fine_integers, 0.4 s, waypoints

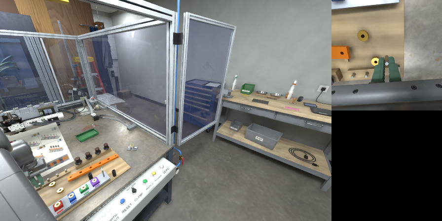R 659 54 96, 1 0 -100, 0 100 0, 8. Base. Camera -106 -68 707, 61 -67 -42, -74 -67 0
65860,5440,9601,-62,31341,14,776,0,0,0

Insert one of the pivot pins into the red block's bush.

54432,2695,10154,-61,31407,-12,0,3,-13,-4
